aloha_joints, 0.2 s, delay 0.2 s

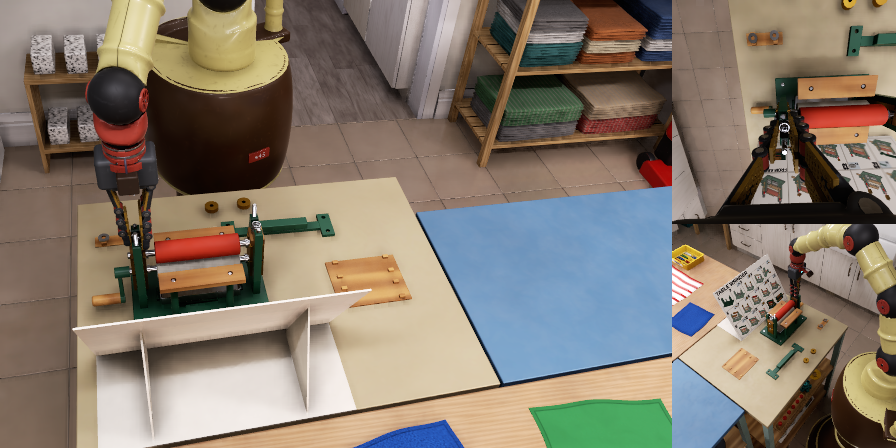R joints 45 23 27 77 0 52 -22, 484 -453 176, 0 1 -100, 40 92 0, 16. Torso joints 288. Base. Camera 1307 -782 1017, -53 51 -68, 62 78 11
[0.787, 0.398, 0.480, 1.352, 0.003, 0.914, -0.378, 0.12, 0.288, 0.000, 0.000, 0.000]

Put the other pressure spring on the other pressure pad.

[0.784, 0.402, 0.477, 1.347, -0.006, 0.922, -0.370, 0.20, 0.288, 0.000, 0.000, 0.000]
